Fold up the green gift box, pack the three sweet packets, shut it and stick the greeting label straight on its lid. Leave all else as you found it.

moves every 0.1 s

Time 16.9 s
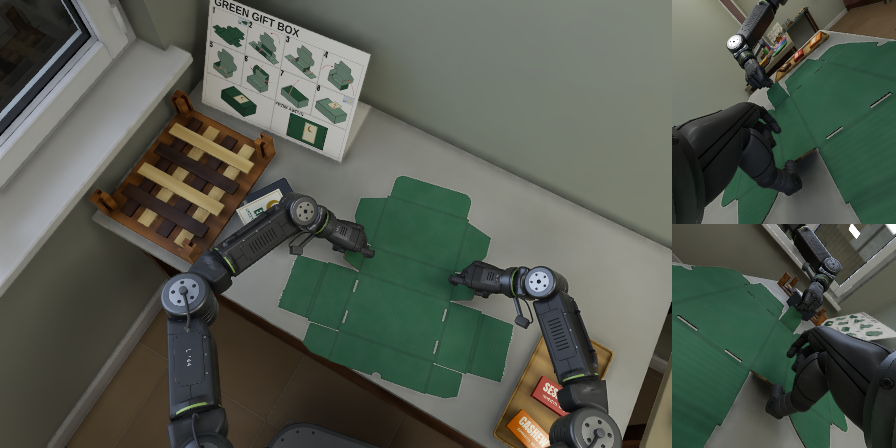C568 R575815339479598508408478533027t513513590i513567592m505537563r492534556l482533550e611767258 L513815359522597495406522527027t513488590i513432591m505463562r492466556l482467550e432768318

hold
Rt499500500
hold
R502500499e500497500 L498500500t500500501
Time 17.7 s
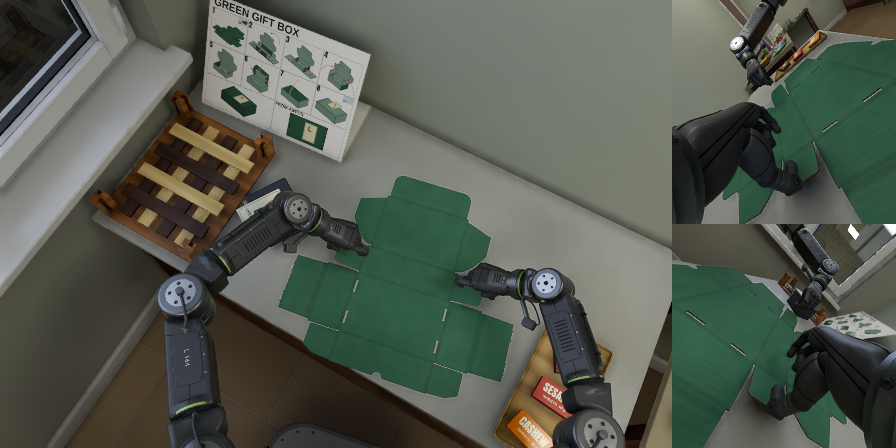C568 R579816338479597508408478533028t512512590i513567592m505537563r492534556l482533550e612766257 L508816361522597494406523527028t513488590i513432591m505463562r492466556l482467550e430769317

R516520493 L483521504
R513526495 L486525504
R509531497 L491531503
R502529498 L497529500e510510500
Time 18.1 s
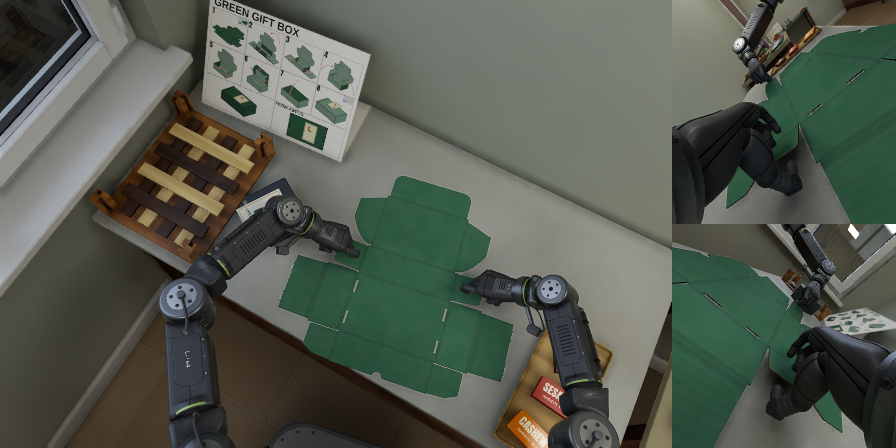C568 R583823337479597508408477533028t512511590i513567592m505537563r492534556l482533550e611770256 L505823362522597494407523527028t513488590i513432591m505463562r492466556l482467550e429773316

R496520500 L503521498e510507500
R491510501 L507509496
R488503502 L511502495
R486498503 L512498494
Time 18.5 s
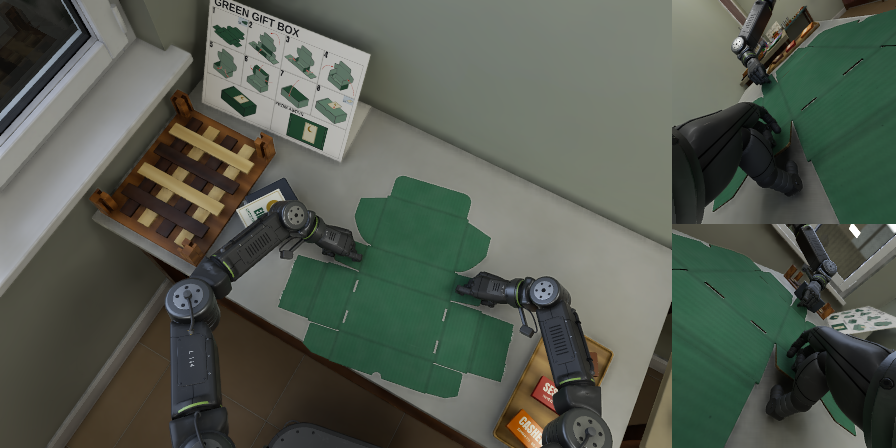C568 R581829338479597508408478533028t512511590i513567592m505537563r492534556l482533550e610773257 L507828361522597494407523527028t513488590i513432591m505463562r492466556l482467550e432774316

R486494503500500499500 L513494495500499502500
R486488504499500497500 L513488495501499503500
R486482504499500496500e499486508 L514481495501500504500
R484479504498500495500 L515478493502500504500
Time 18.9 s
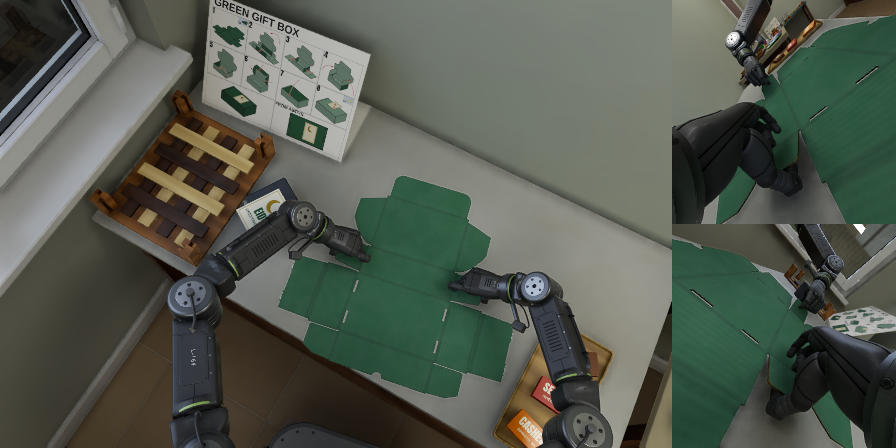C568 R577826339481598507408480533028t512511590i513567592m505537563r492534556l482533550e609771259 L511826360519598495406520527028t513489590i513432591m505463562r492466556l482467550e433773317

R482481505 L518477492501500504500
R480485505 L521478491501500502500
R481490505 L526480491500500499500
R485493503501500501500t501500500 L528485490499500495500
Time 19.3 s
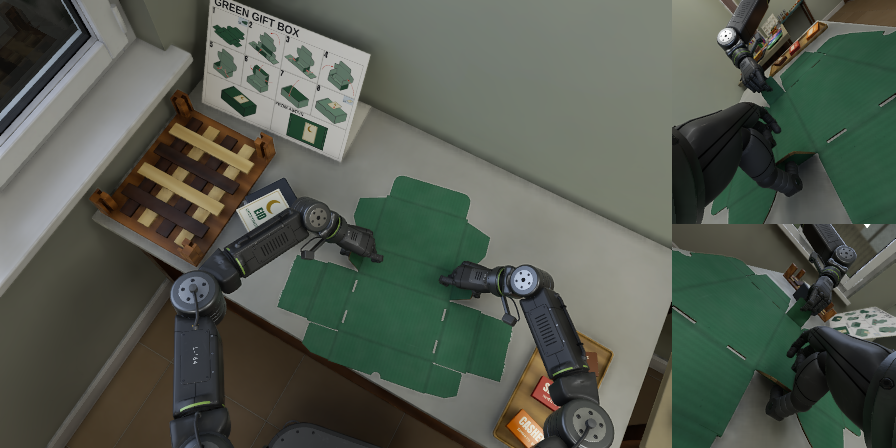C568 R571821341484599505407483534028t513511590i513567592m505537563r492534556l482533550e609767261 L518818358517598496405518527028t513489590i513432591m505463562r492466556l482467550e435769318

R491496502 L530489489497500491500
L530497488496500487500
R498499499500500500500 L528504489495500484500e514520497
L524512490495500483500
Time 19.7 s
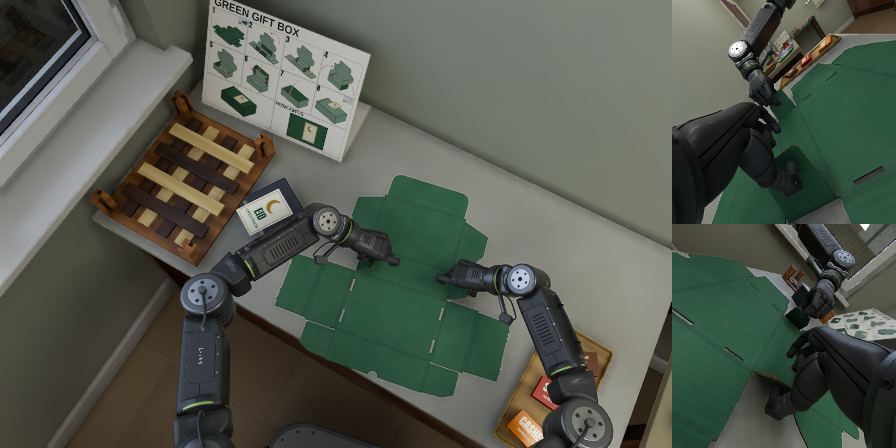C568 R569820341483598506407482533028t514511591i513567592m505537563r492534556l482533550e608767261 L529817354531595491409532526028t513489590i513432591m505463562r492466556l482467550e439772318

L519518492495500483500
R497496500 L513521494496500485500t501500500
R492489502501500501500 L509522496497500487500
R485486504502500504500t499500500 L504518497498499491500
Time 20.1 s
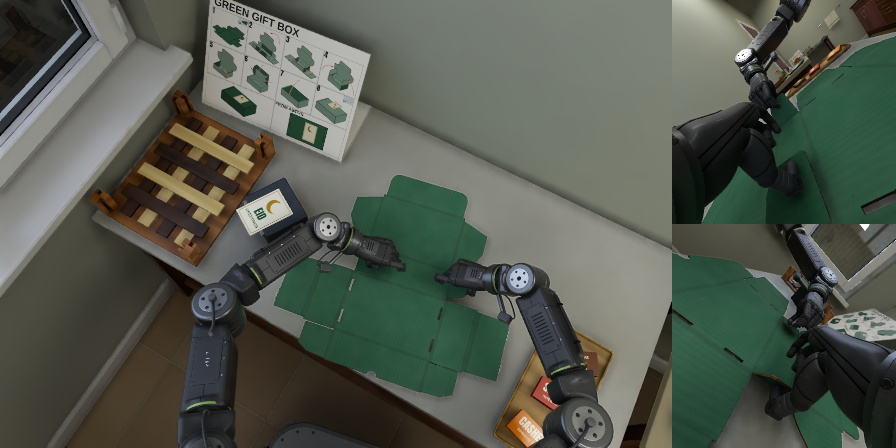C568 R568819342483598506407482533028t514511591i513567592m505537563r492534556l482533550e608767262 L533823353544589487415546525028t513489590i513432591m505463562r492466556l482467550e443781316

R477488507503500508500 L502511498t500501500
R473496508504500512500
R472504509505500515500e489518505
R475513508506500516500
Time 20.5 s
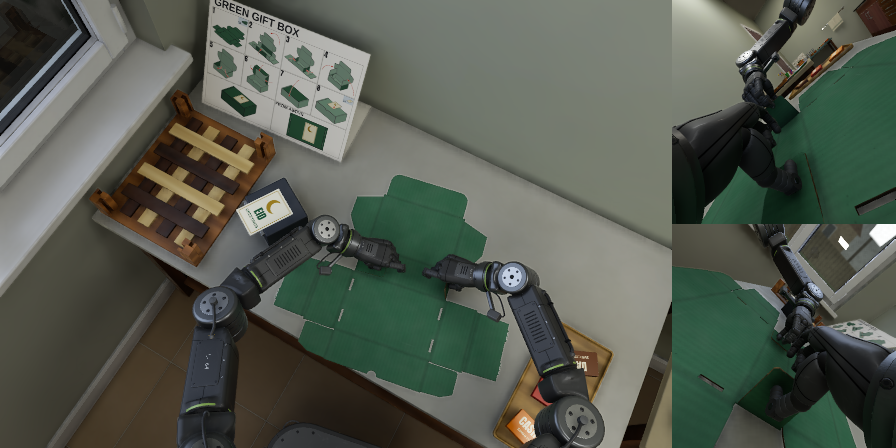C568 R560817344472596510410471532029t513511591i513567592m505537563r492534556l482533550e606770263 L534824353548587487416549524027t512487590i513432591m505463562r492466556l482467550e444783315

R480519507506500516500 Lt501503501
R486522505506500515500t500501500
R491523503505500513500 Lt501504501
R495519501503500509500
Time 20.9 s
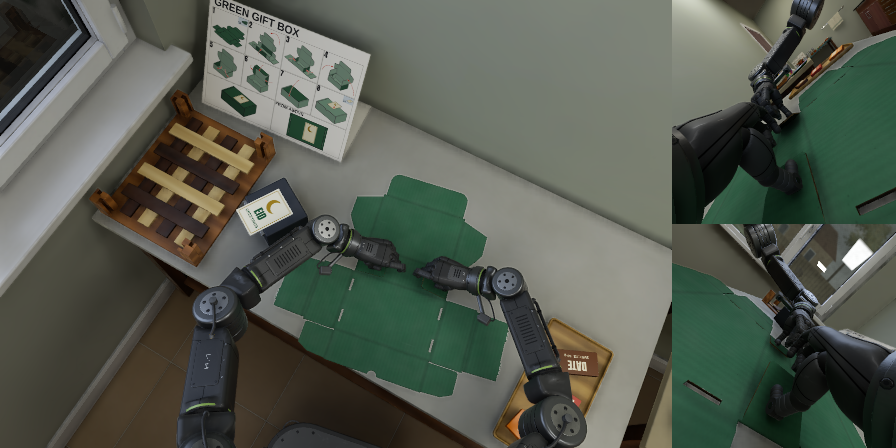C568 R554823346457589515416454530028t513512591i513567592m505537563r492534556l482533550e602779264 L534824353548587488416549524027t513487591i513432591m505463562r492466556l482467550e444783315

R497512500502501505500 Lt500504500
hold
Rt501499500 Lt500505500
hold
hold
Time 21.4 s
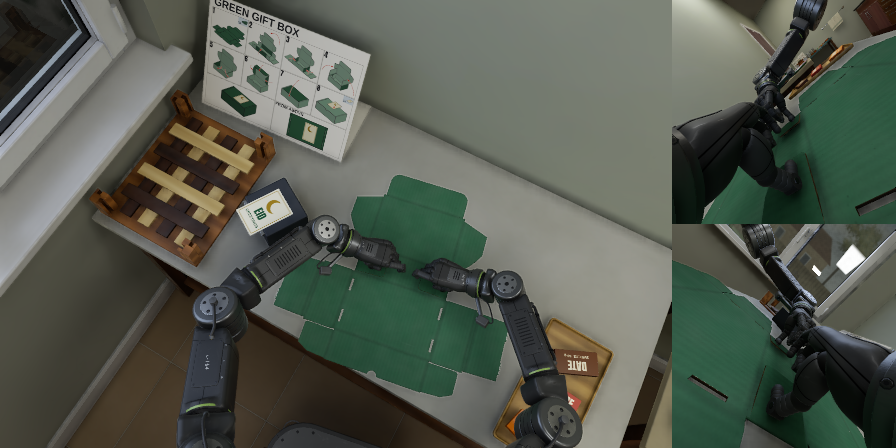C568 R554825346454587517418450530027t512512590i513567592m505537563r492534556l482533550e601782263 L534824353548587488416549524027t513488591i513432591m505463562r492466556l482467550e444783315

R502492499499500500500t502498500 L495495501499501500500t501506500
R505479497499500498500 L488484503500501501500
R513463492498501496500e520476492 L477468506501501503500
R520452485498501494500e527466485 L466455506502501505500
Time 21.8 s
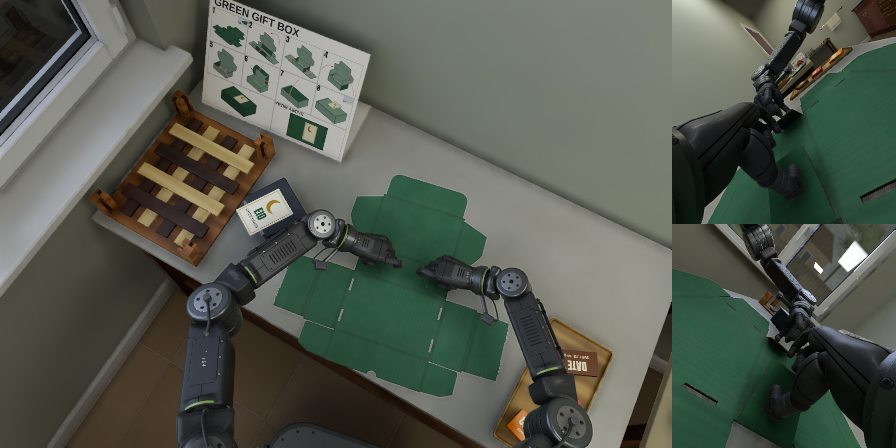C568 R556818346456588516417453531029t514511591i513567592m505537563r492534556l482533550e604779262 L530819354546588487415547524032t513493591i513432591m505463562r492466556l482467550e441781315

R529457473497501492500 L453457503502501508500t500500499
R534470463496500490500t499500500 L445467498503501510500t500497499e456470499
R528488452496500489500 L444485484503501511500e449475492
R517501443495500489500 L448498468503500512500t500497499
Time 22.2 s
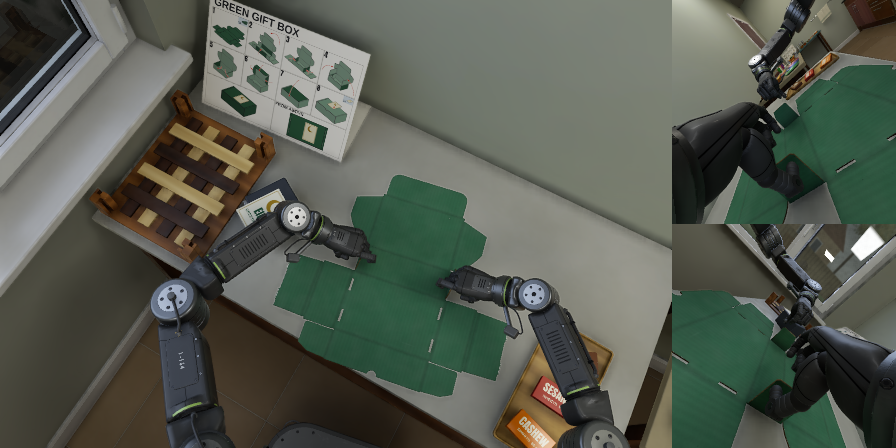C568 R566809334466593513413464533029t513511591i513567592m505537563r492534556l482533550e614768252 L513809353536593491411537527029t513490591i513432591m505463562r492466556l482467550e426772315

R505510436495500489500 L454509454503500512500
R497514433495499489500 L458514445503500512500
R494516432495499489500 L461517442503501512500
R493518433495499490500e514489458 L462519441503501511500
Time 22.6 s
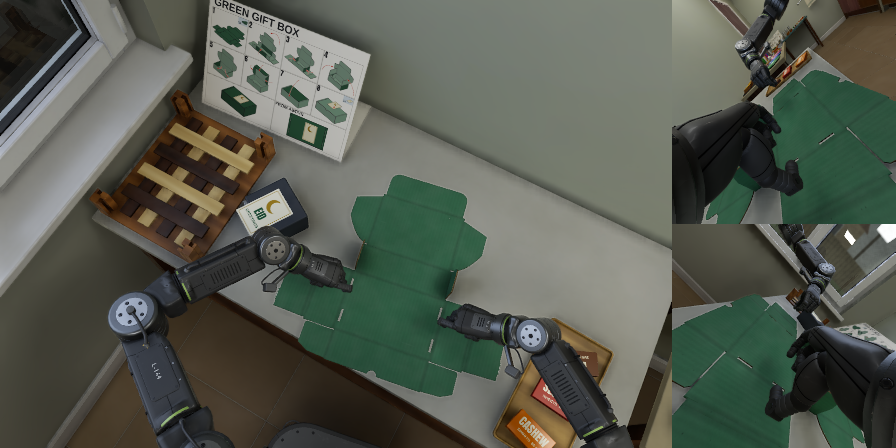C568 R567814312478597509409477534029t513511591i513567592m505537563r492534556l482533550e623765236 L499813336523597494407524528028t513488590i513432591m505463562r492466556l482467550e409768308

R494524436495500490500e511491460 L464524444503501512500
R495529441496500490500e507495466 L466529449503500511500
R497531455496499491500e504500477 L473531461502500510500
R499529470497499493500e502502487 L481530475501500507500
